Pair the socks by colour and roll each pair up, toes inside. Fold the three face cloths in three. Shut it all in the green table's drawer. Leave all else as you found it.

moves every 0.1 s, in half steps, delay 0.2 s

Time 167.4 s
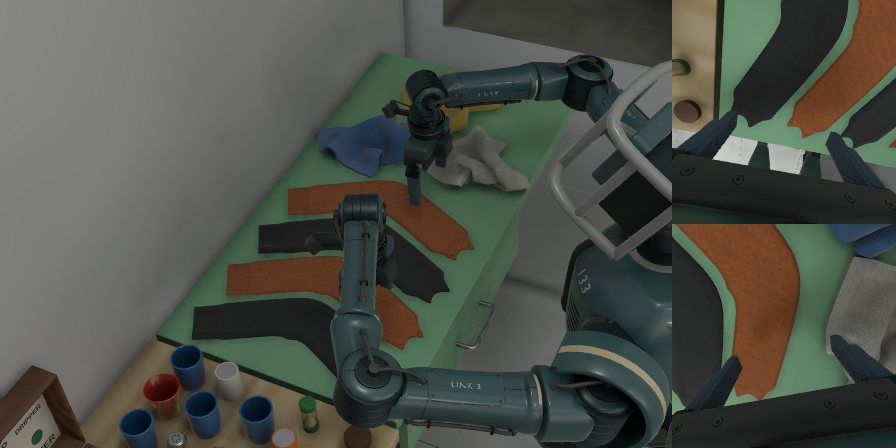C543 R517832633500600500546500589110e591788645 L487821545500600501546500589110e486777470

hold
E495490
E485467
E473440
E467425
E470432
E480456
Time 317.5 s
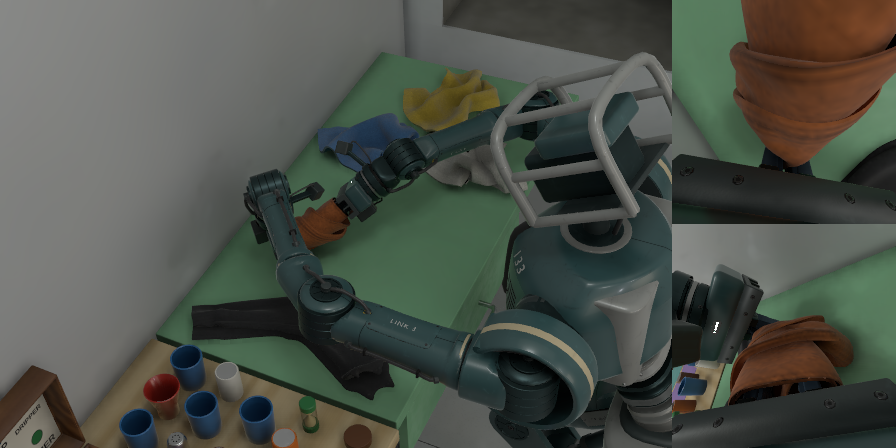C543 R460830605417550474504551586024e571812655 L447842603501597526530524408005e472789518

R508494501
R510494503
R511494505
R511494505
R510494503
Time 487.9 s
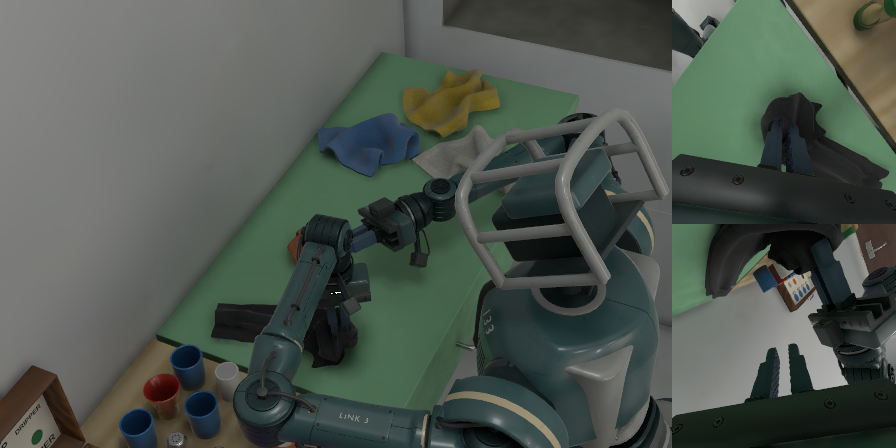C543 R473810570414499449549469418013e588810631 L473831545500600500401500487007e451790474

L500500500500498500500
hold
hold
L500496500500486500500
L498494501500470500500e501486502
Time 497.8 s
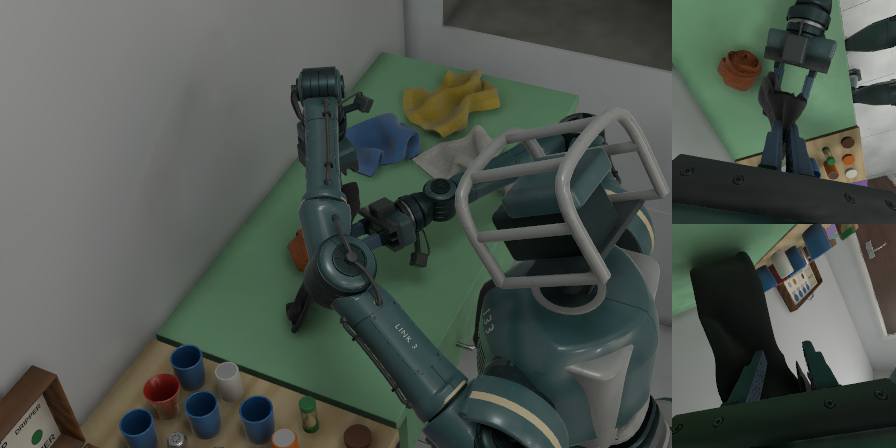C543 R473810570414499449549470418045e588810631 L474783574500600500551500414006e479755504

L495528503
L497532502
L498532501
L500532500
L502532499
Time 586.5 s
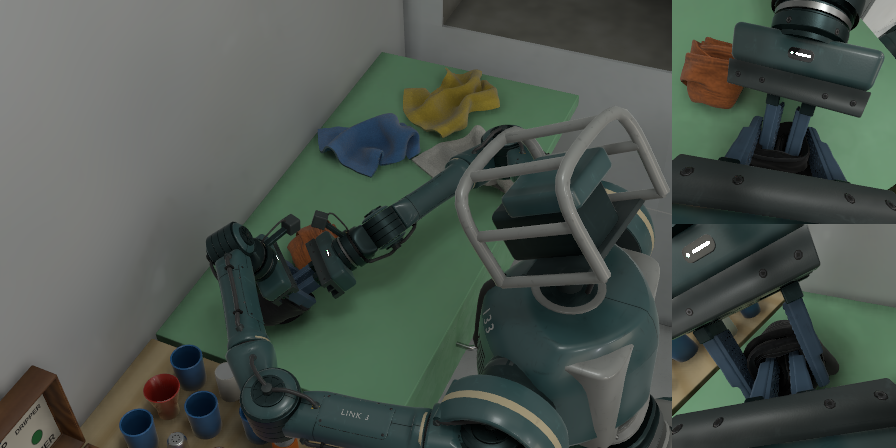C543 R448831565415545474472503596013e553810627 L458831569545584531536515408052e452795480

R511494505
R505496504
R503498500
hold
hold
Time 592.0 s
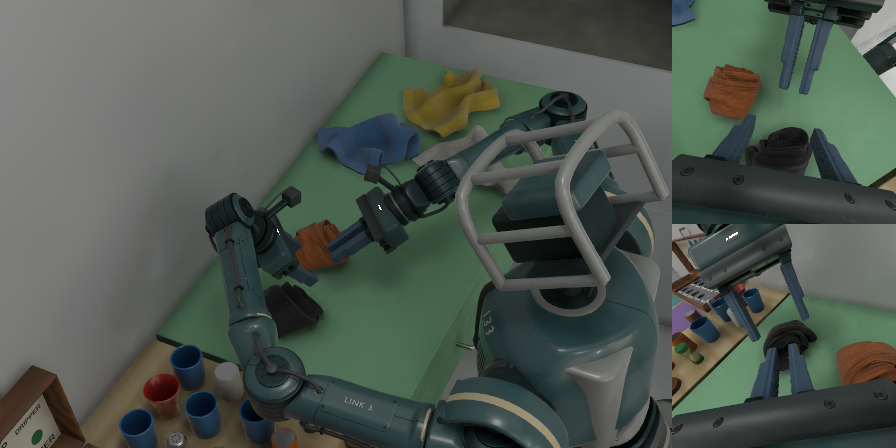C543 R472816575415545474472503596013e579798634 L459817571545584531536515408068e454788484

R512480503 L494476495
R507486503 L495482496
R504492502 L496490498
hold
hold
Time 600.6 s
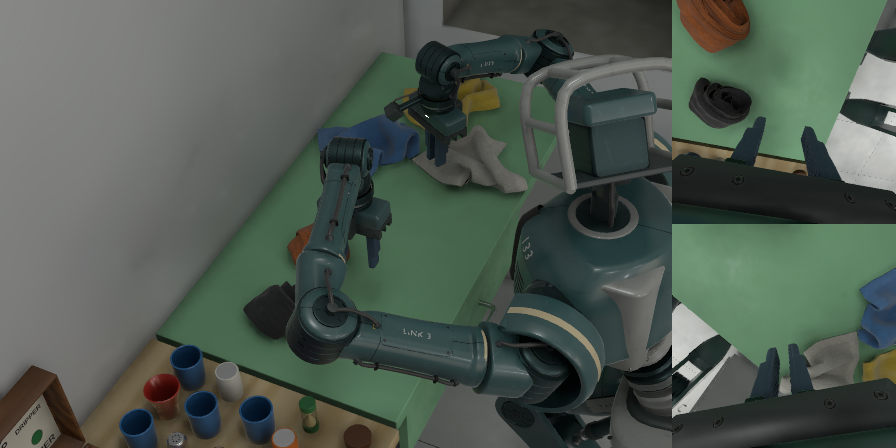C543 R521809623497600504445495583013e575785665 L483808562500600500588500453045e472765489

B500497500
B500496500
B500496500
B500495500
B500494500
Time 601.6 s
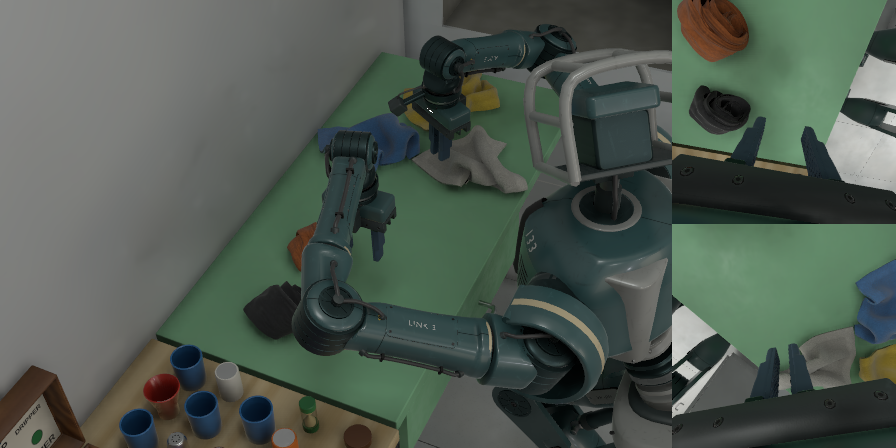C543 R523809627497600504445495583013e577785669 L485808566500600500588500453045e474765493

B500491500
B500490500
B500490500
B500490500
B500489500
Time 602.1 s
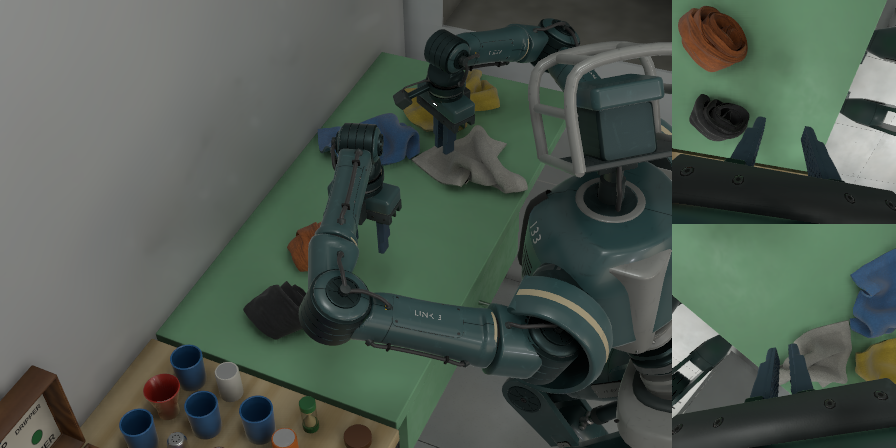C543 R525809632497600504445495583013e579785673 L488808571500600500588500453045e476765497

B500489500
B500489499
B500490499
B500490500
B500490501
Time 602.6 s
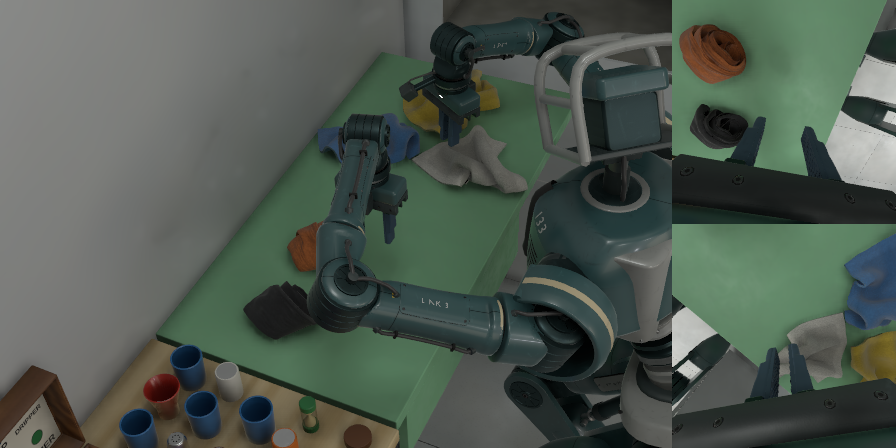C543 R528809637497600504445495583013e582785678 L491808576500600500588500453045e479765503

B500490500
B500491500
B500491500
B500492500
B500492500
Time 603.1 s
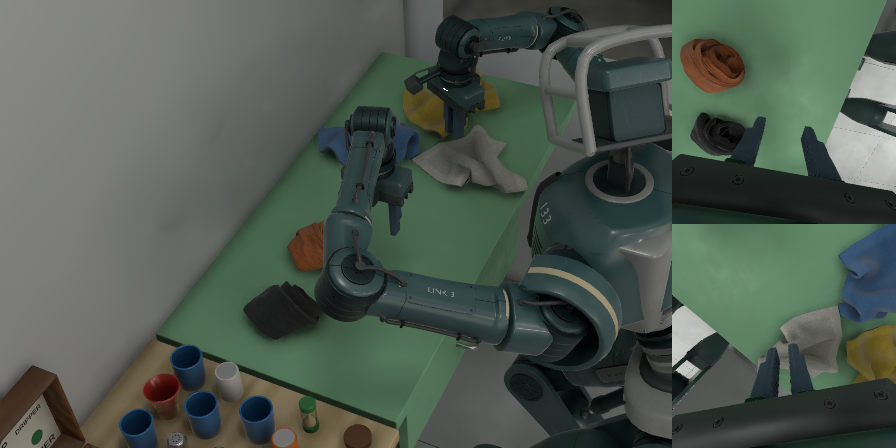C543 R531809642497600504445495583013e585785683 L493808581500600500588500453045e482765508

B500493500
B500494500
B500495500
B500495500
B500496500
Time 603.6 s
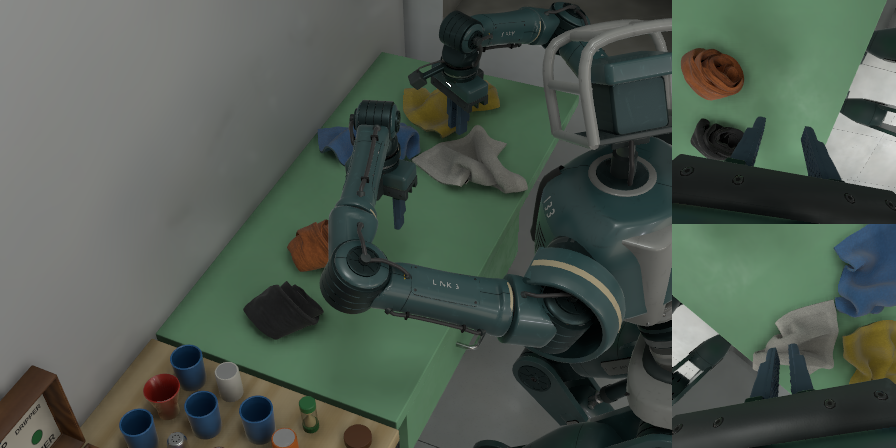C543 R533809645497600504445495583013e587785687 L495808584500600500588500453045e484765511

B500497500
hold
hold
hold
hold
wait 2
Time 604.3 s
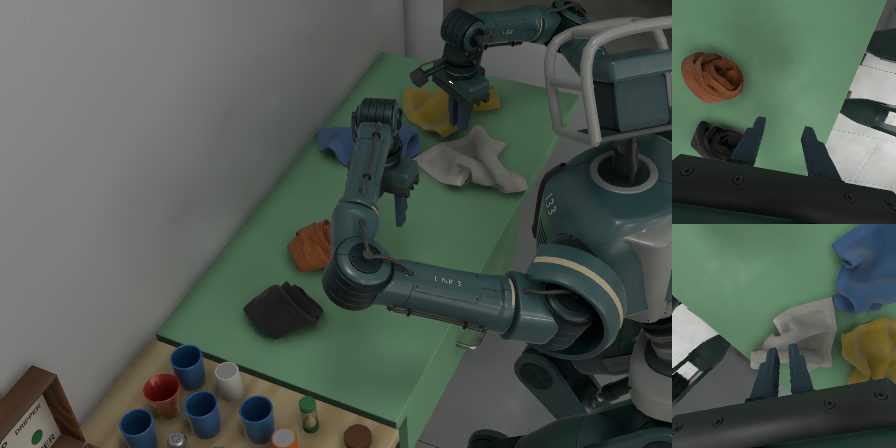C543 R533809647497600504445495583013e588785688 L496808586500600500588500453045e484765513

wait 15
R500502500e502498500 L500502500e498496500
Re504494503 Le498492500
Re506490503 Le496490497
Re506486503 Le496486499
Re507482503 Le494482499
R500502500e507482503 Le494480499
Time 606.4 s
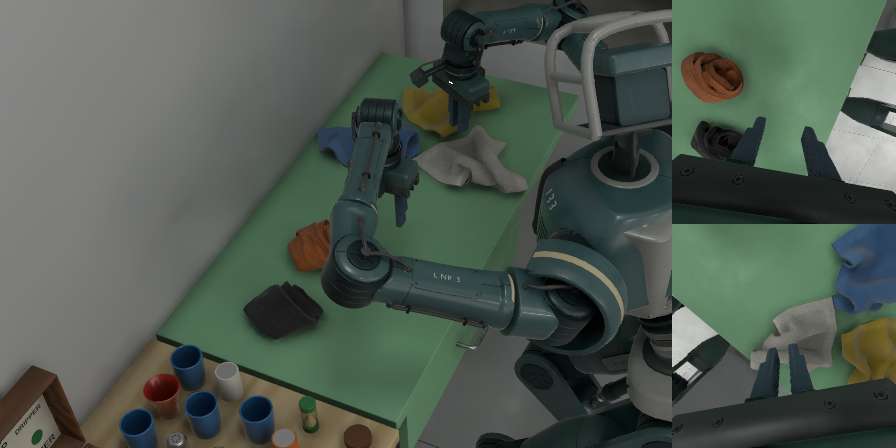C543 R533809647497600504445495583013e588784689 L496808586500600500588500453045e484764513

Re507480503 Le494480499
Re507478503 Le494478499
Re507478503 Le494478499
Re508478501 Le496478499
Re508478501 Le496480499
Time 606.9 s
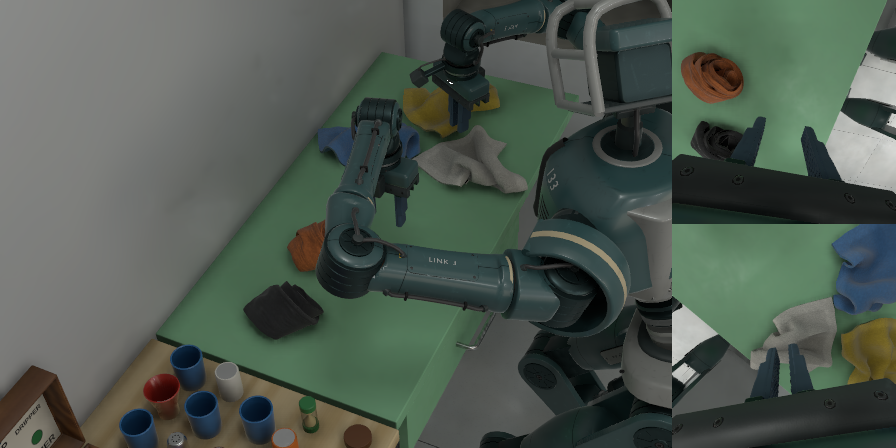C543 R533809647497600504445495583013e590779689 L495808586500600500588500453045e482758512

Re506480501 Le496482499
R500498500e506482501 L502498498e496484499
Re504486501 Le498486500
Re502490500 Le498490500
hold
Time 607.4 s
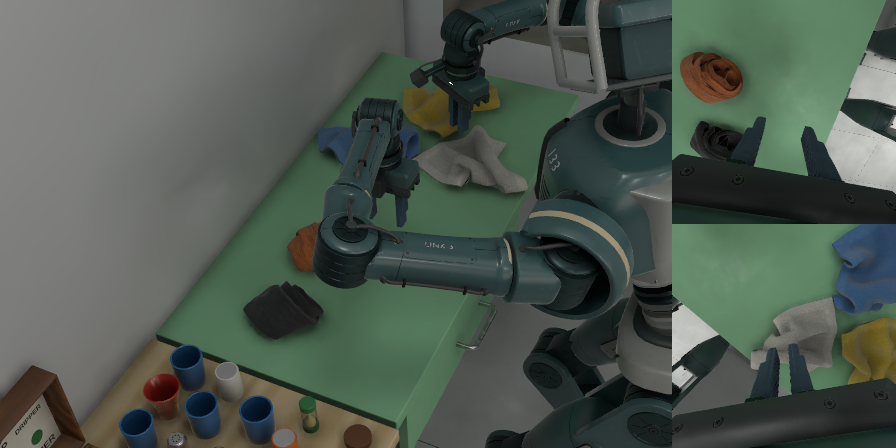C543 R533809647497600504445495583013e592773690 L496808586500600500588500453045e481753512

hold
hold
hold
hold
B500500493
B500500477
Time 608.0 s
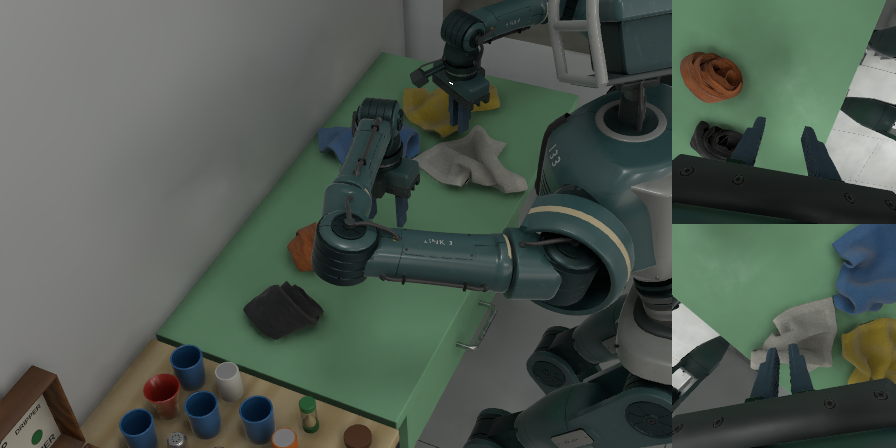C543 R533809647497600504445495583013e592772690 L496808585500600500588500453045e481752512

B500500459
B500500448
B500500446
B500500452
B500500466
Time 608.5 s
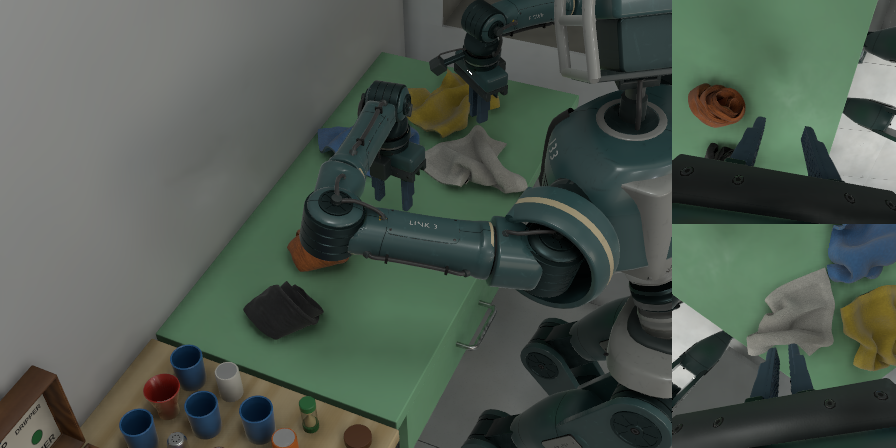C543 R545809654497600504456495590013e606772689 L500808598500600500582500442045e477752525

B500500486
L498500500
hold
hold
hold
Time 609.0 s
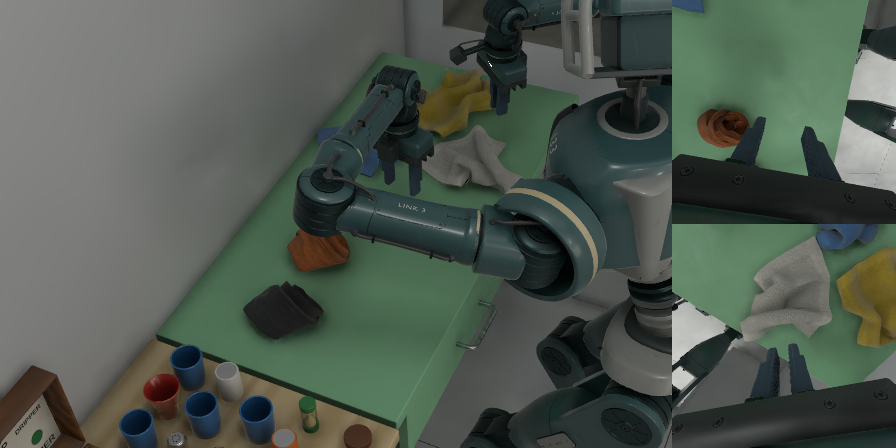C543 R553809657498600504463495593013e620772688 L503808606500600500577500436045e474752537

hold
R500500500500502500500
R500500500500504500500
R500502500500510500500
R500502502500514502500
R498504502500520502500
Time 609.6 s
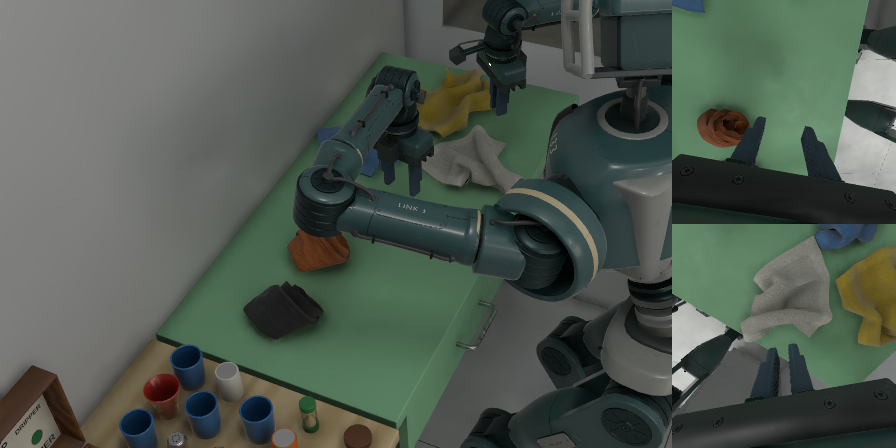C543 R553809657498600504466495594013e620772688 L503808606500600500577500436045e474752537

R498504504498526502500
R498504504498530502500
R500504504500534502500
R500506504500538502500
R500508504498542504500
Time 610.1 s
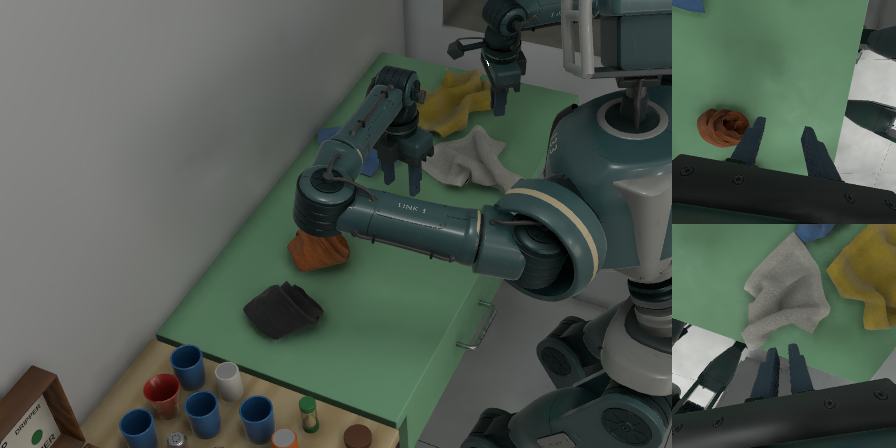C543 R553810658497600504489495599013e620772688 L503808606500600500577500436045e474752537

R498508504498548504500
R498508506498552504500
R498508506498556504500
R498508506496560504500
R498510506496562504500
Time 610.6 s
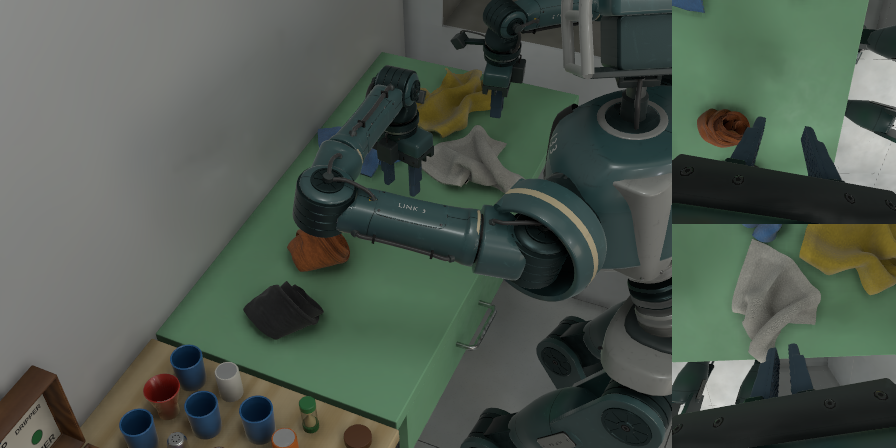C543 R552812660496600504533497594013e622774687 L503808606500600500577500436045e474752537

R500510508498564504500
R500510508498566504500
R498510508496568504500
R498512508496572506500
R498512508496574506500
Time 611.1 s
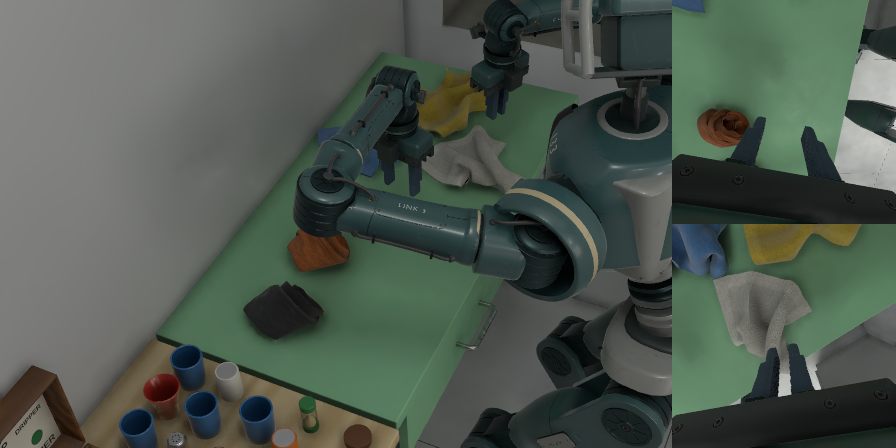C543 R552815662494600505581502558013e623775687 L503808606500600500577500436045e474752537

R500512508496574506500
R500512508494574504500
R500512508494574504500e508500500
R498510510496576506500
R500510510496576506500
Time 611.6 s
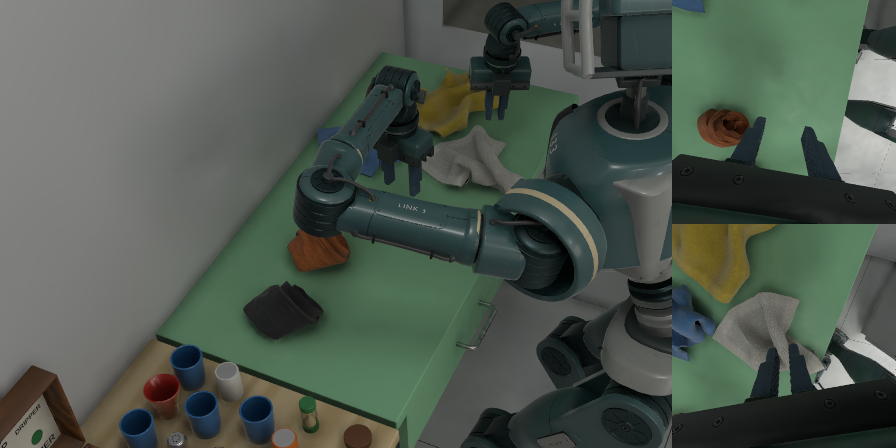C543 R552818664493600504599508492013e625778687 L503808606500600500577500436045e474752537

R500512508494574506500
R500512508494572506500
R500512508494572504500
R500510508496570504500e504502500
R500510508496568506500e508498500
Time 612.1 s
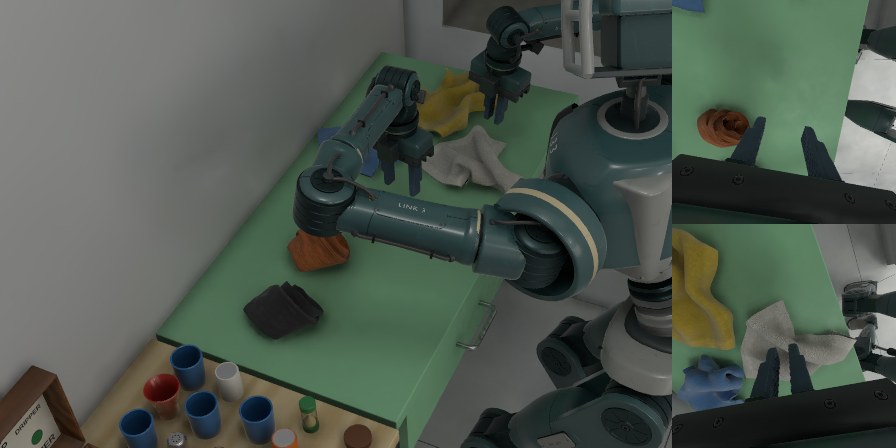C543 R552822666491599505570510429013e627779687 L503808606500600500577500436045e474752537

R502510508494564506500
R502510508494562504500
R500510508496560504500
R500510506496554504500
R502508506496550504500
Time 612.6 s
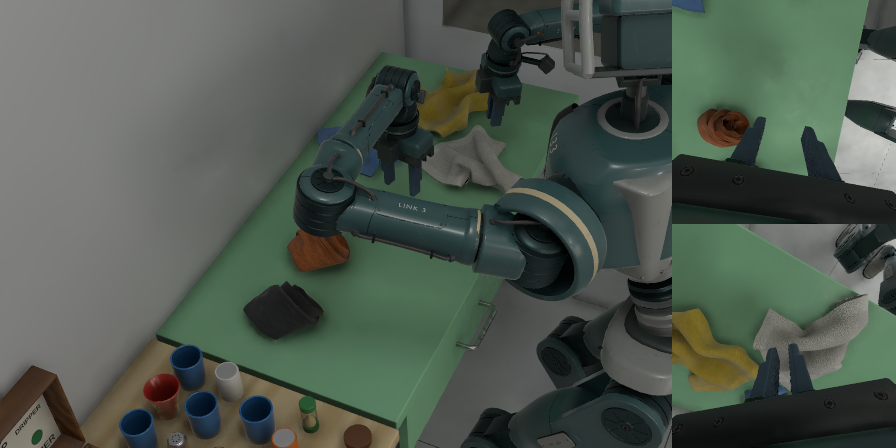C543 R552824669490599506515508401013e629780686 L503808606500600500577500436045e474752537

R502508506496548504500e506500500
R502506506496544504500e506496500
R500506506496540504500
R500506504496534504500
R502506504498530502500
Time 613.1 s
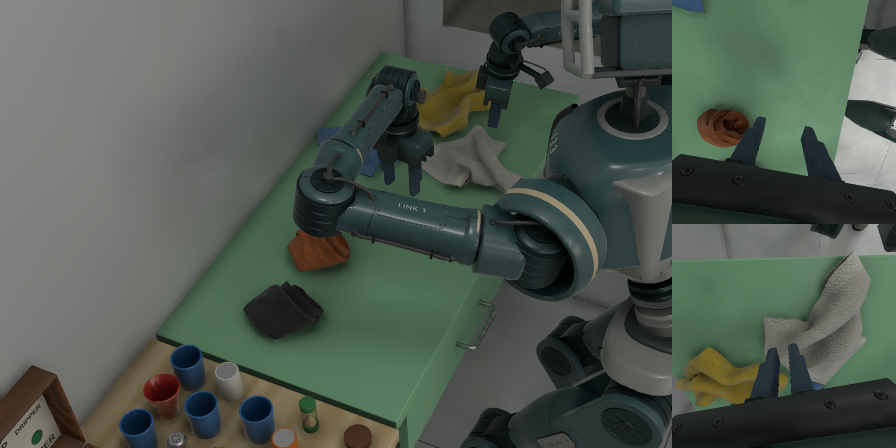C543 R552826670489599507469503405013e630780686 L503808606500600500577500436045e474752537

R502504504498524502500
R500502502498520502500
R500502502500514502500
R500502500500508500500
R500500500500504500500
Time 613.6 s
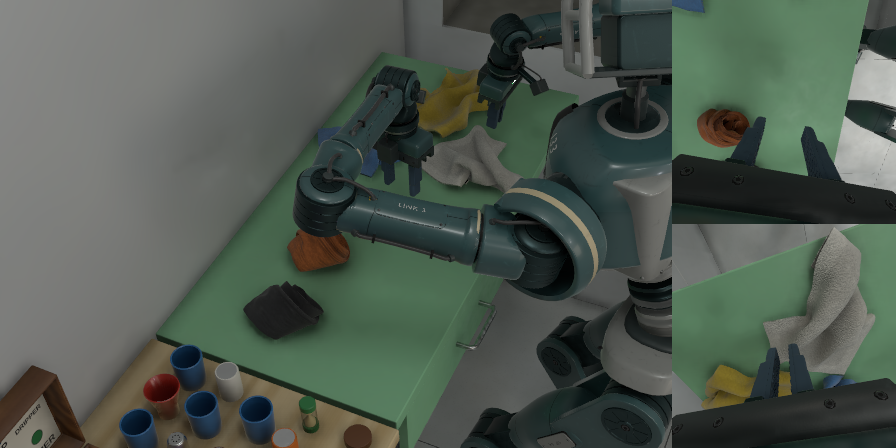C543 R553828671488599508447500415013e631781686 L503808606500600500577500436045e474752537

R500500500
hold
hold
R500500500500500500527 L502502508500500500497
R500502500 L504504520502502498500
R500504500 L509508538504504496500
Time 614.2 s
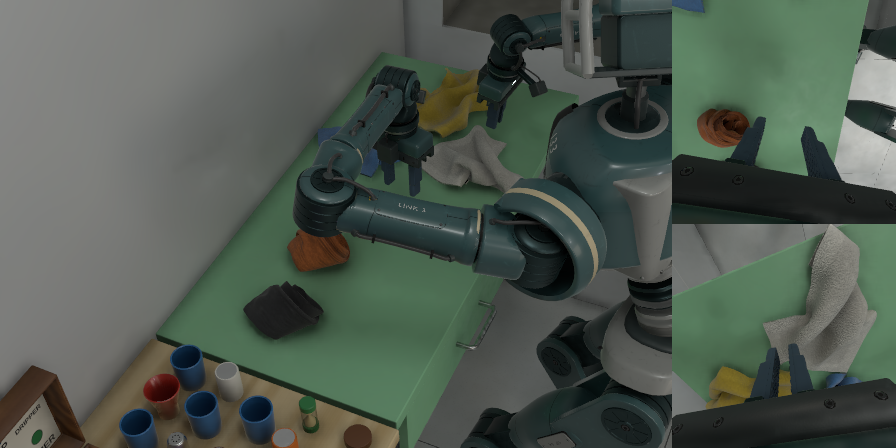C543 R553828671488599508445500417013e631781686 L503808606500600500577500436045e474752537

R500506500 L513512552506506496500
R500506500 L518516564506506496500
R500506500498502500500 L520520574508506494500
R500506500 L520522576508508492500
R500506502500500500500 L518524572508508494500e519518552
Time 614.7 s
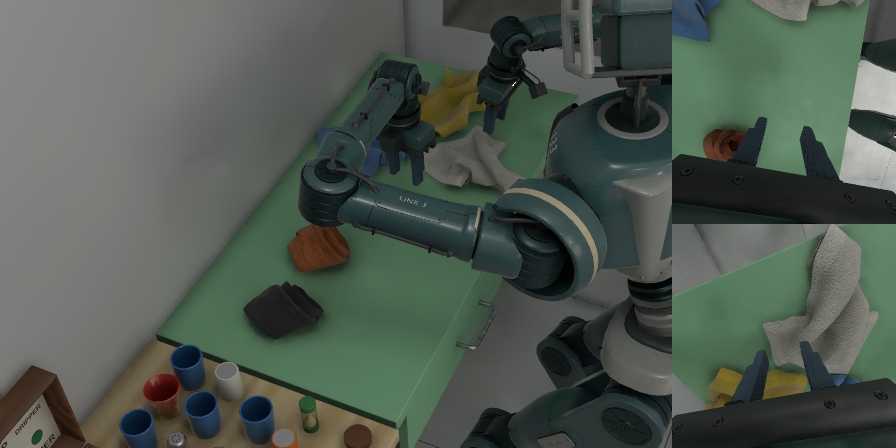C543 R553829671488599508445500417040e631782686 L506810617503600503574500433042e476754546

R500506500 L518526572508506494500e521518549
R500506500 L518526572508508494500e523522549
R500506500 L518528570508508494500e525526549
R500508500 L518532570508508492500e529528551
R500508500 L518536570508510492500
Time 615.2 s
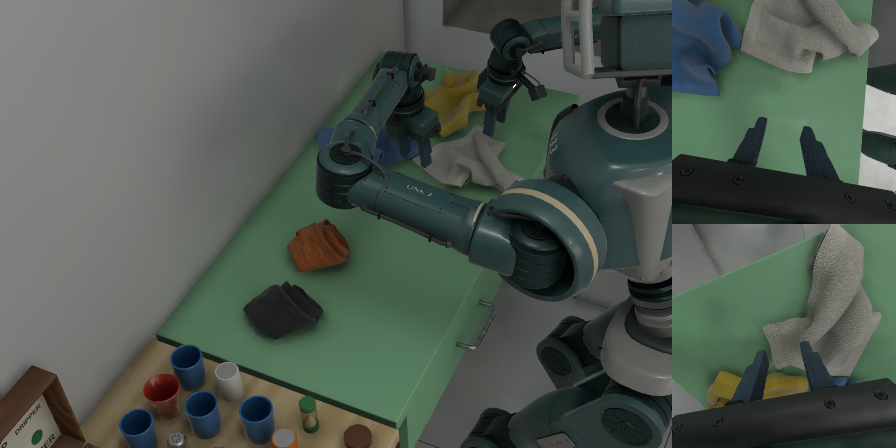C543 R553830671489599508444500417040e632782686 L512817637510599509569499428042e482760561

R500506500 L518536566508510494500
R500506500 L515534560508508494500
R502506500 L513532550506508494500
L509524534
R500502500 L505514522504502498500
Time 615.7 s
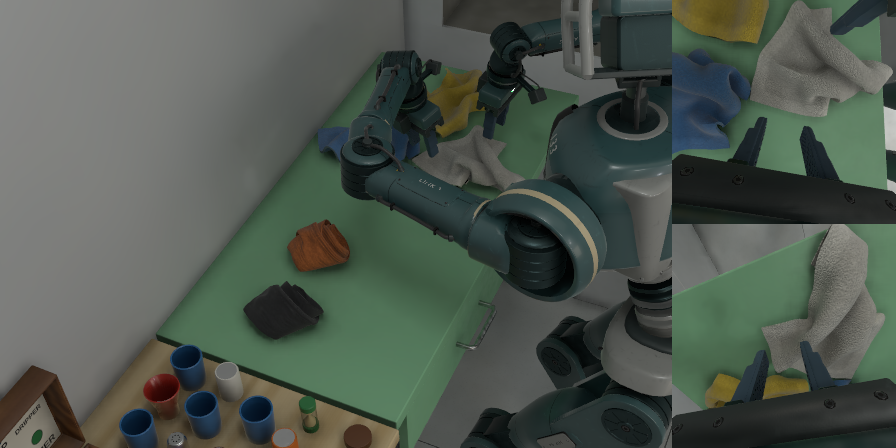C543 R553832671488599508444500417040e632783686 L516826655518597514563499422042e491769574

L502506510
hold
hold
hold
E508504
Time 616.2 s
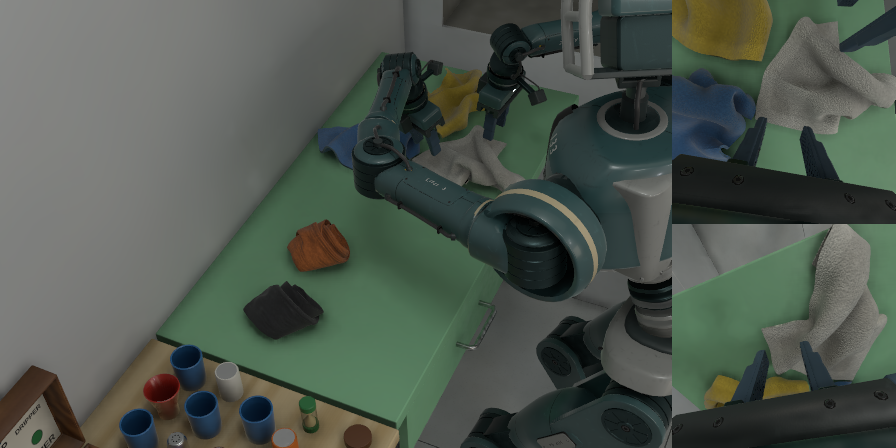C543 R553833671488599508444500417040e632783686 L518830661521596516560500420042e495773578

E532514
E564528
E590539
E598543
E585537
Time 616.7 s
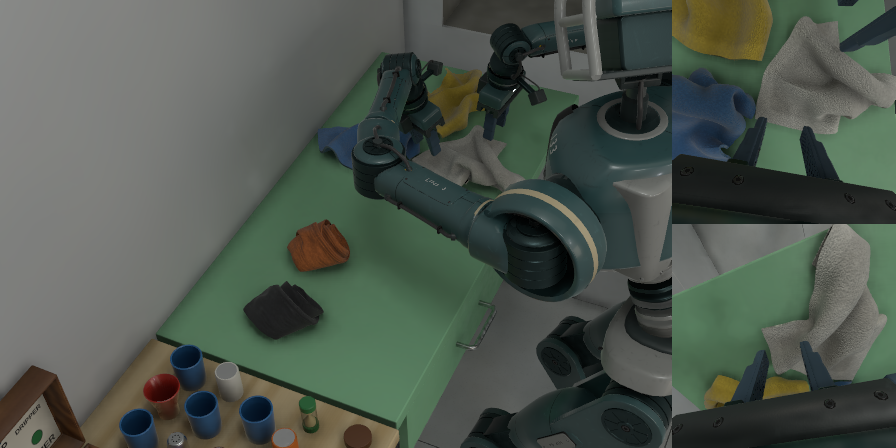C543 R553833671488599508444500417040e632783686 L518830661521596516561500420042e495772578

E555524
hold
hold
hold
hold
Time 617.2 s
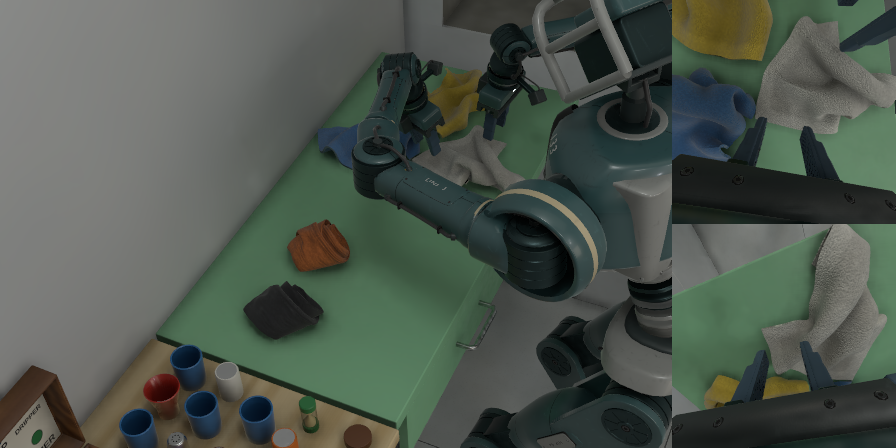C543 R553833671488599508444500417040e632783686 L518830661521596516561500420042e495772578

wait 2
R503514499 L503518506
R504526497 L507536513
R504532500e505502498 L508544515
R504530500 L507538513
R503518499 L505524507
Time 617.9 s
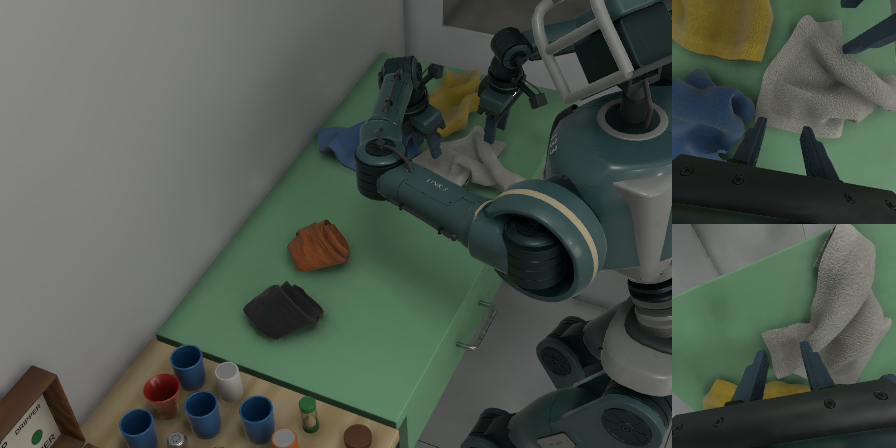C543 R553836671489599507444500417040e632784685 L518834662521596516561500420042e496775579

hold
R500500500
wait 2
R500502500 L500502500
R500506500 L500506500
R500510500 L500510500
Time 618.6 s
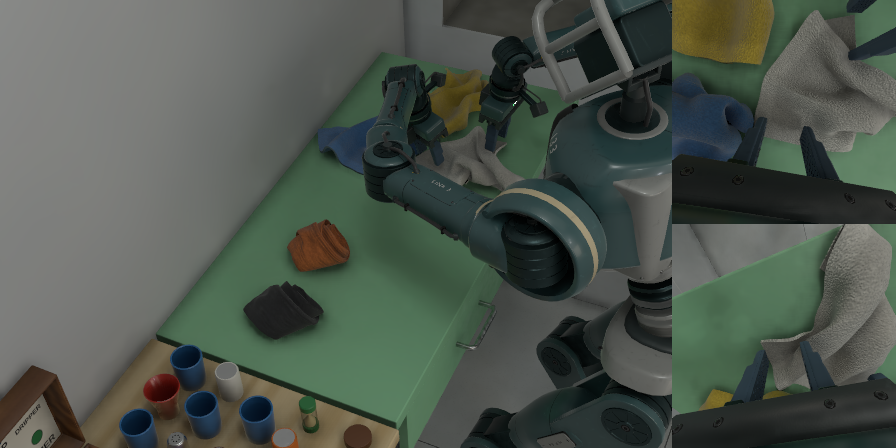C543 R554840671488599507444500417040e633785685 L519839664521597516561500420042e499778581

R498512499 L500512500
R498512499 L500512500
R501512498 L500512500
R501514498 L500512500
R500514500 L500512500
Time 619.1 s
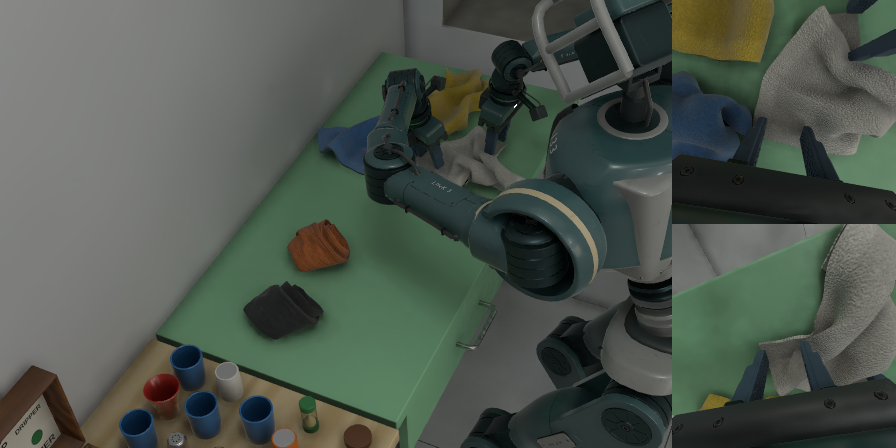C543 R553842671488599507444500417040e633786685 L519842664521596516561500420042e499779581

R498510499 L500510500
R500508500 L500508500
R500508500
R500508500
hold
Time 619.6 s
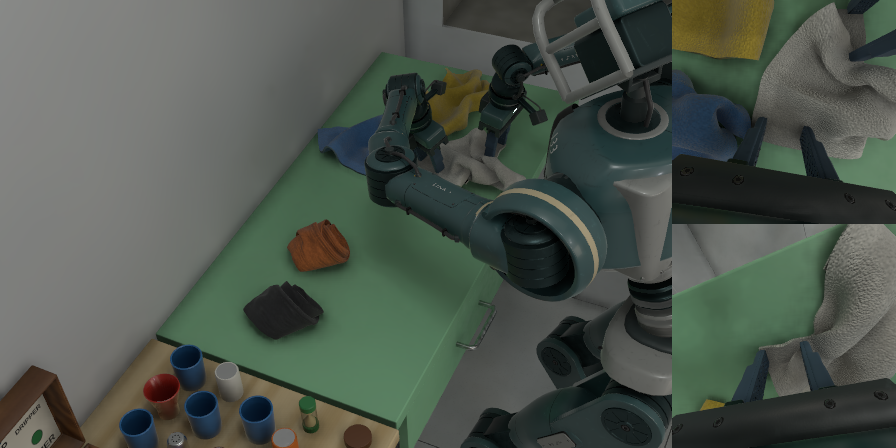C543 R553844671488599507444499417040e633786685 L520844664521596516561500420042e500781581

hold
L498504499500500500497
hold
L499504502500500500497
hold
L500504500498500499497
hold
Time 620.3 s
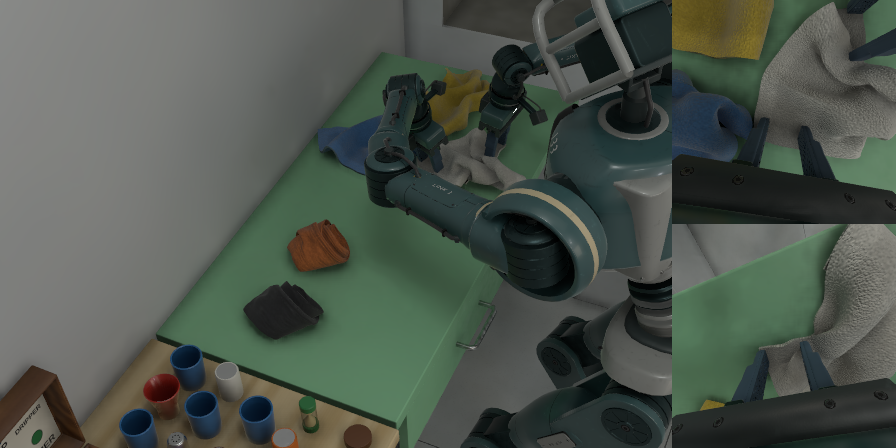C543 R553844671488599507444499417040e633786685 L519844664521596516561500420037e500781581

L500506500499500502497
hold
L500504500500500500497
hold
L499506502500500500497
